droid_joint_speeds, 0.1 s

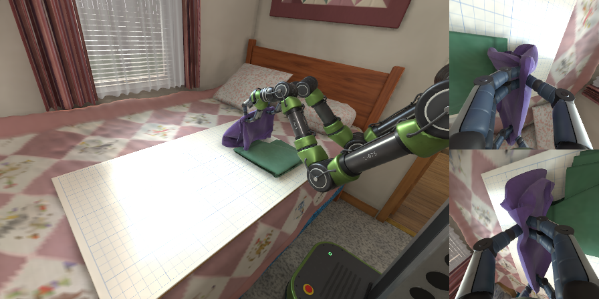R joints -17 25 107 -21 -68 -160, 699 -94 213, 45 0 -89, -89 11 -45, 0, tips 0 -7 141, 12 8 144, -12 8 144. L joints -17 26 106 -18 -67 -163, 705 81 214, 46 -1 -89, 89 5 45, 0, tips 0 6 141, 12 -9 145, -12 -9 144. Torso joints 472. Base. Camera 144 853 614, 56 -64 -53, -71 -70 9

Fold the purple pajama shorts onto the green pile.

[-0.04, -0.12, 0.14, -0.04, -0.03, 0.02, 1.00, 0.000, 0.000, 0.000, 0.000, 0.000, 0.000, 0.000, 0.000, 0.000, -0.05, -0.13, 0.16, -0.07, -0.01, 0.00, 1.00, 0.000, 0.000, 0.000, 0.000, 0.000, 0.000, 0.000, 0.000, 0.000, 0.000, 0.000, 0.000, 0.00]
